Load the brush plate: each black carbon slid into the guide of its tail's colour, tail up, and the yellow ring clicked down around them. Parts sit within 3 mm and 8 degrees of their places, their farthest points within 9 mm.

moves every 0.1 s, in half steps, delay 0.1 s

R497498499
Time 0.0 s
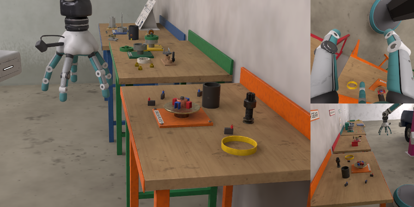C518 R454577519500600500528500596158t500410647i585472647m553573647r447573647l415472647e374461551

B502502500
B507509500
B513517500
B519525500
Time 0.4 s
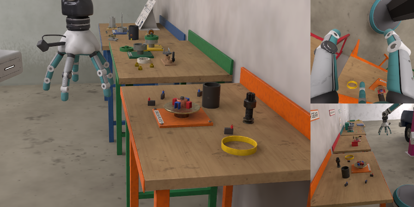C518 R456577520500600500528500596158t500410647i585472647m553573647r447573647l415472647e375461552

B525533499
B530540499
B534544500
B537548500
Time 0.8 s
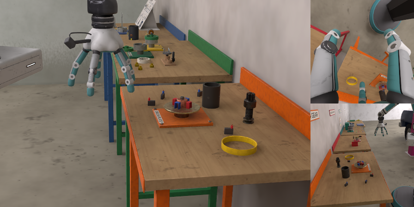C518 R472577532500600500528500596158t500410647i585472647m553573647r447573647l415472647e389461563

B539550499
B539551499
B539551499
B538550499
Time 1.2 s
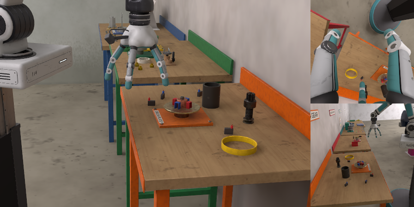C518 R495577549500600500529500596158t500410647i585472647m553573647r447573647l415472647e412461579

B535547500
B532542500
B528536499
B523529499
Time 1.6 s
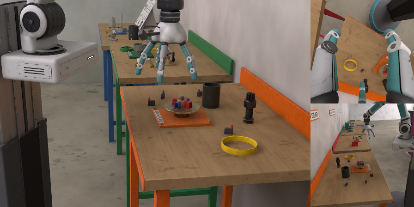C518 R516577564500600500529500596158t500410647i585472647m553573647r447573647l415472647e433461595

B517522500
B510514500
B504506500
hold
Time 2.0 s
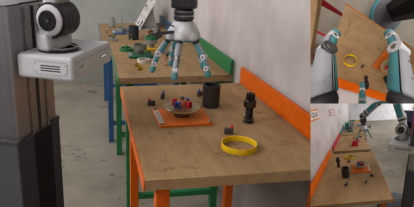C518 R524577570500600500529500596158t500410647i585472647m553573647r447573647l415472647e443461602

hold
hold
hold
hold
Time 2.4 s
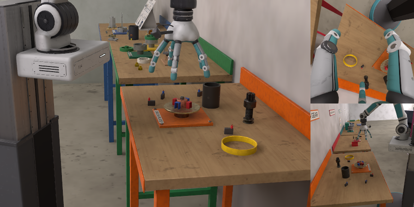C518 R524577569500600500529500596158t500410647i585472647m553573647r447573647l415472647e444461602

hold
hold
Rt500493497i506498497m500500499r500500499l500500499
Rt500480488i512496493m494492503r506492503l509503503
Rt500479487i514496493m491487505r509487505l515505505
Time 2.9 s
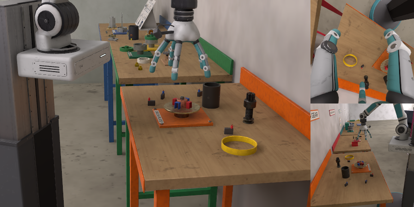C518 R524577570500600500529500596158t500409646i586472646m553573647r447573647l415472647e444461602

Rt500481485i514496491m491487504r509487504l515505504
Rt500488489i512496491m490487503r510487503l515505503
Ri509497493m490487503r510487503l516505503
Ri509497492m490487501r510487501l515505501
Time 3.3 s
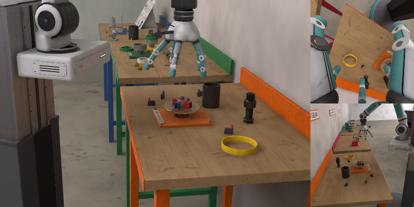C518 R524577570500600500529500596158t500385630i602467637m543559651r457559651l431477651e444461602

Rm491487501r509487501l515505501
Rt500499500m491487500r509487500l515505500
Rm491487499r509487499l515505499
Rm491487498r509487498l515505498
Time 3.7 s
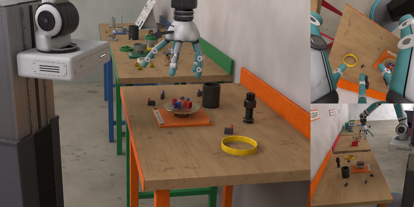C518 R524577570500600500529500596135t500382627i609465631m532544653r468544653l448483653e444461602

Rm491487497r509487497l515505497
Rm491487497r509488497l515505497
Rm491488496r507490496l514505496
R494498499r505493497l511504497
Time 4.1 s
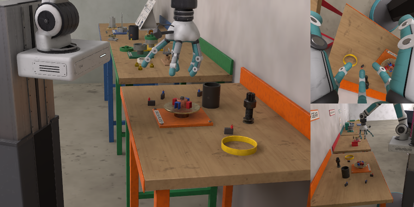C518 R524577570500600500529500596110t500381627i609465631m521528650r479528650l466489650e444461602

Rl506502498
hold
R496498498
hold
hold
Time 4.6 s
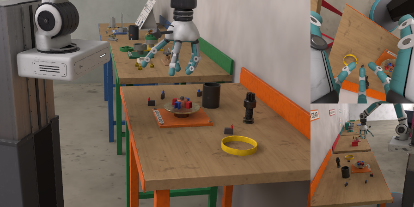C518 R524577569500600500529500596098t500381627i609465631m515520647r484522647l476492647e444461602

R504506507500504500500
R516518513500508500500
R533536524498514501500
R548554536499522503500
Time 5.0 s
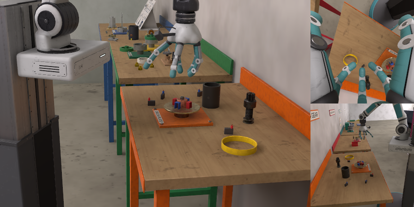C518 R527580572499600500533500594098t500381627i609465631m515520647r484522647l476492647e446461602

R560568547499528503500
R568574551498532501500
R569578553498532501500
R569578553499532503500
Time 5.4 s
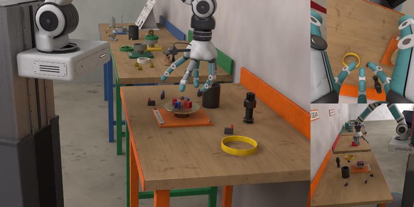C518 R541596582497600499553503585098t500381627i609465631m515520647r484522647l476492647e462468601

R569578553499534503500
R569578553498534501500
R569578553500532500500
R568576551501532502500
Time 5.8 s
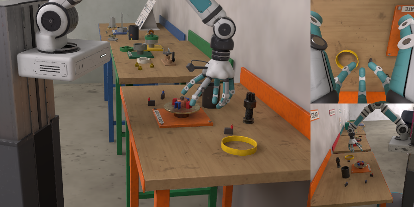C518 R557614594493600499573506568098t500381627i609465631m515520647r484522647l476492647e482483604

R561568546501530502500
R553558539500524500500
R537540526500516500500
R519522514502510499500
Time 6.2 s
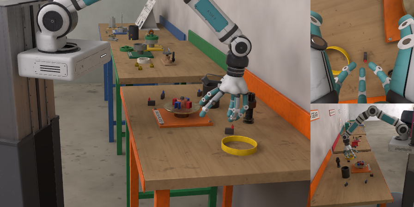C518 R570629604491600500585508552098t500381627i609465631m515520647r484522647l476492647e496500608

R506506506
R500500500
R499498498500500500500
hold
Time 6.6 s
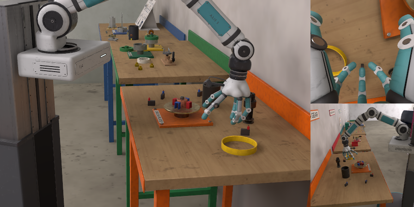C518 R572631606491600501587507549098t500381627i609465631m515520647r484522647l476492647e498504609

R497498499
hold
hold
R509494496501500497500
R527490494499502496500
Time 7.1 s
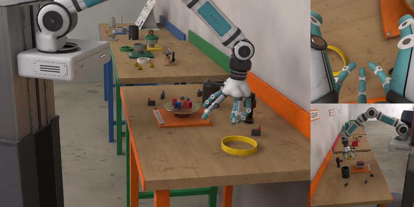C518 R572631606491600501587507549098t500381627i609465631m515520647r484522647l476492647e498504609

R555488492498504494500
R575490491499504491500
R580494490499504491500
R573498490499504491500
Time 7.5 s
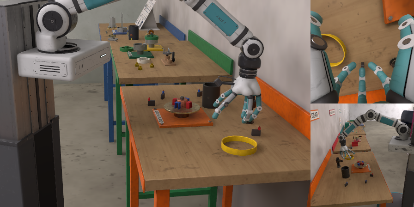C518 R584629604496600500588504547098t500381627i609465631m515520647r484522647l476492647e501510608

R548504492500502493500
R524510496
R508512497
R501510497
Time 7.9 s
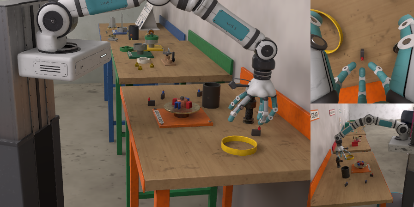C518 R596630603499600500589500546098t500381627i609465631m515520647r484522647l476492647e505521608

hold
hold
hold
hold
R497498499
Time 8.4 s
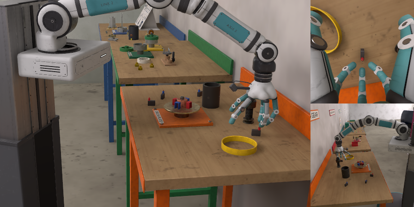C518 R597632603500600500589500546098t500381627i609465631m515520647r484522647l476492647e506522608

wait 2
R497512499
R497526499499502498500
R497532499
R497532499
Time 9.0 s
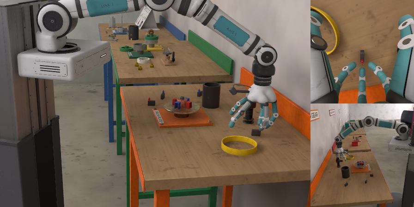C518 R597636603500600500589500545098t500381627i609465631m515520647r484522647l476492647e506524608

R496524498
R496516498
hold
hold
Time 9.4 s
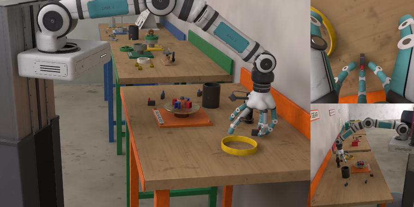C518 R596641603500600500589500545098t500381627i609465631m515520647r484522647l476492647e507528608

hold
R497498499
Rm496495500l506502500
hold
Rm496495500l506502500
Rm496495500l506502500
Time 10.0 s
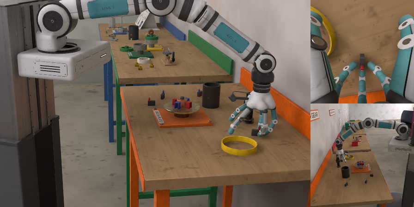C518 R597641603500600500589500545096t500381627i609465631m512517647r484522647l480494647e507528608

Rm496495500l506502500
Rm496494499l506502499
Rm496495499l506502499
hold
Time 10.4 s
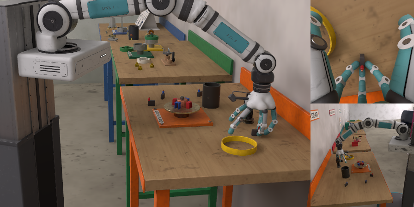C518 R597641603500600500589500545091t500381627i609465631m508512647r484522647l486496647e507528608

Rm497495499l506502499
Rm495493497l508503498
Rm495493497l508503497
Rm493492495l510505495
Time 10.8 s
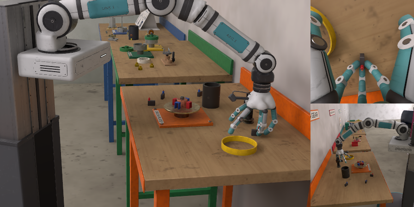C518 R597641603501600500589500545090t500381627i609465631m508510648r484522647l488496648e507528608

Rm491491493l510506493
R497498499m490492493l509506494
R497490499
R496478498
R496458498
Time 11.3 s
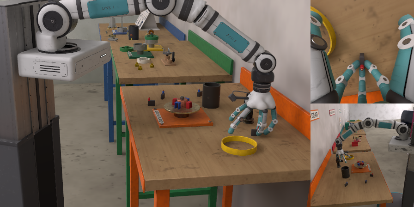C518 R597641603500600500589500545089t500381627i609465631m507509648r484522647l489495648e507528608

R493444500
R478444510500506500500
R458454523501510502500
R433470540501516502500
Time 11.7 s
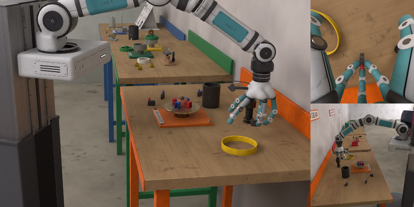C518 R595631604501600500590500543089t500381627i609465631m507509648r484522647l489495648e504518608

R412486551500524500500
R399494557500526500500
R394498561500528500500
R389500561501528502500
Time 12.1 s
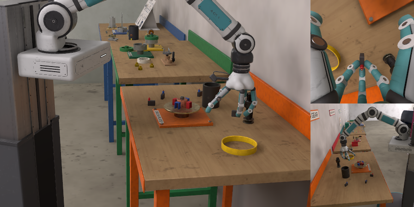C518 R577627615501600500596499528089t500381627i609465631m507509648r484522647l489495648e496500614

R391498560501528502500
R402498555501526502500
R414498548501522502500
R438498534501516502500
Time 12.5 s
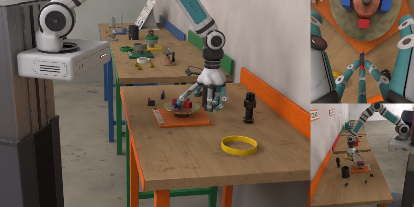C518 R554627629501600500600499507089t500381627i609465631m507509648r484522647l489495648e487488620

R463498520501508502500
R483500507
R494498502
hold
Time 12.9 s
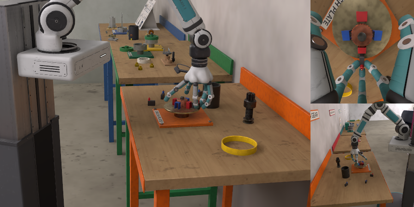C518 R545627634500600500600500499089t500381627i609465631m507509648r484522647l489495648e483484623

hold
hold
R496500501499502498500
R492504503496504498500
R491504504
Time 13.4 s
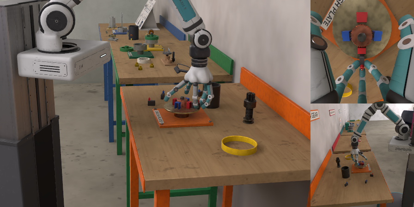C518 R545627634500600500600500498089t500381627i609465631m507509648r484522647l489495648e483484623

R491502504499500498500
R491500504
R489498505
R486498507
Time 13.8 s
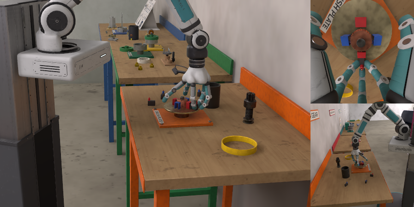C518 R543628636501600498600499497089t500381627i609465631m507509648r484522647l489495648e482484625

R484498508
R486498507
R489498505
R491498504
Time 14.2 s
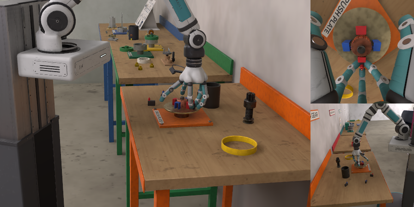C518 R540628637501600498600499497089t500381627i609465631m507509648r484522647l489495648e481483626

R492498503
hold
hold
Rm504505500l494498500
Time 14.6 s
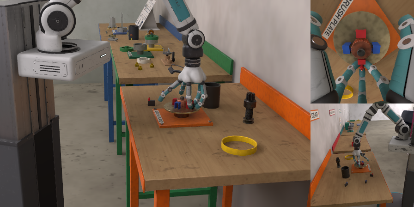C518 R539629638501600498600499497089t500381627i609465631m506510648r484522647l488496648e481483626

hold
Rm504505500l494498500
Rm504505500l494498500
Rm504505500l494498500
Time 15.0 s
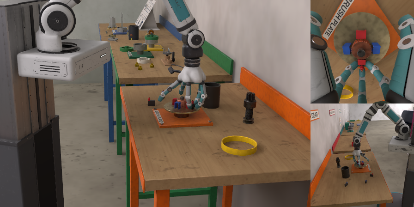C518 R539628638501600498600499498093t500381627i609465631m510514648r484522647l482495648e481482626

Rm504505499l495498499
Rl497499499
hold
hold
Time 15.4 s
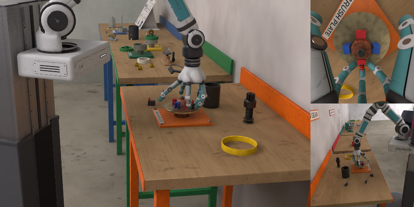C518 R539628638501600498600499497097t500381627i609465631m514519647r484522647l477493647e481483626

R497490499
R497478499
R497460499
R498448501
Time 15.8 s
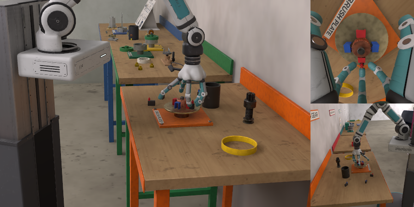C518 R539625638501600498600499497097t500381627i609465631m514520647r484522647l477493647e480481626

R500446514500494500500
R503452534500486500500
R512468564500478500500
R517482587501468502500
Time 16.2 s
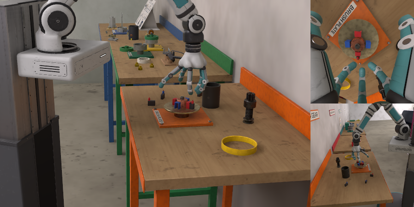C518 R540615644502600498600498505097t500381627i609465631m514520647r484522647l477493647e474476626

R521492604501462502500
R522498613500460500500
R521498615502458499500
R521498615503458501500
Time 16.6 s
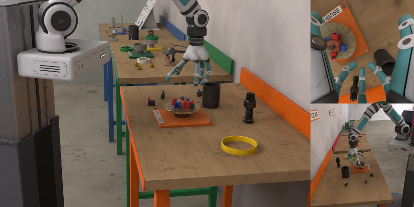C518 R546614668501600498594499534097t500381627i609465631m514520647r484522647l477493647e476481636

R520498614503458501500
R521500615503456501500
R521508615500458500500
R521522611500460500500
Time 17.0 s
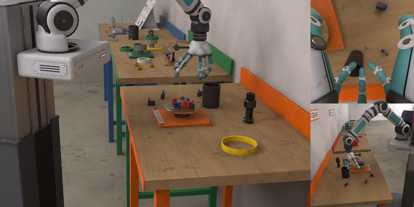C518 R551614694500600499578500563097t500381627i609465631m514520647r484522647l477493647e479490648

R518540599503464501500
R514554579503470501500
R509560549502480499500
R503556527502490499500
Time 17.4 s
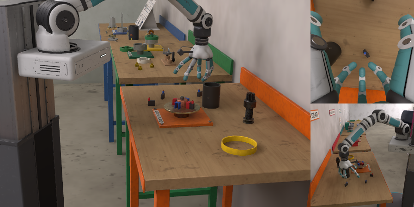C518 R555624715499600499559501581097t500381627i609465631m514520647r484522647l477493647e484508660

R499540510
R497522499
R498508497
hold
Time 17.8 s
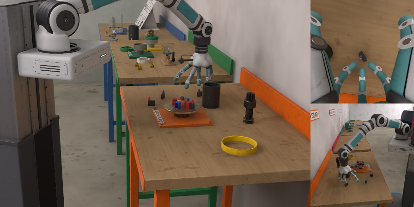C518 R555632717500600500557500582097t500381627i609465631m514520647r484522647l477493647e486516664

hold
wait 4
R498496497
hold
hold
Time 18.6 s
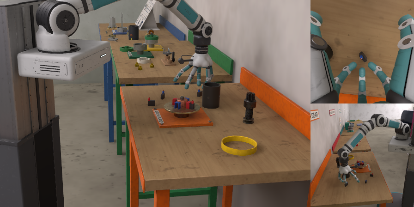C518 R556632717500600500557500582097t500381627i609465631m514520647r484522647l477493647e486516663

hold
Rt500506506i491503508m504505499r496506499
Rt500521516i487504510m508511504r491512504
Rt500521515i487504509m509512504r491512504
Rt500524513i486504508m509512503r491513503
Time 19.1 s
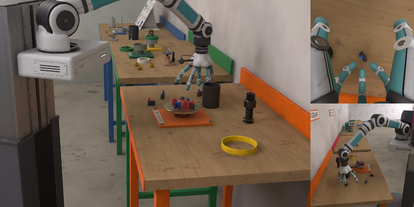C518 R556632717500600500557500582101t500393637i601467638m519526648r479529649l477493647e486516663

Rt500528511i486505508m509513503r491513502
Rt500529509i485505507m509513502r491513501
Rt500529506i485505506m509513501r491513501
Rt500530502i485505505m510513500r490513499
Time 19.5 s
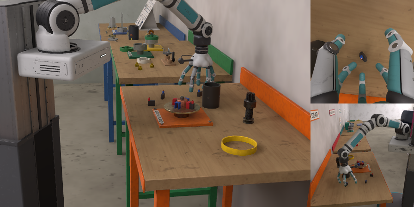C518 R556632717500600500557500582103t500427651i585473646m530541652r468544652l477493647e486516663

Rt500529499i485505504m510513499r490513498
Rt500529496i485505503m510513498r490513497
Rt500523495i484505503m510513498r491513497
Rt500515495i484505501m509513496r491513496
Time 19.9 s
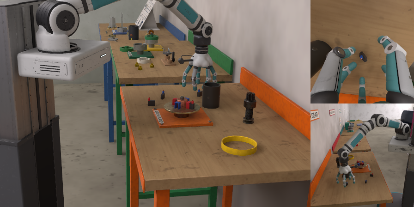C518 R556632717500600500557500582104t500463650i567478651m541556651r457559650l477493647e486516663

Ri484505501m509513496r491513496
Ri485505500m509513495r491513495
Ri485505499m509513494r491512494
Ri485505498m509512493r491512492
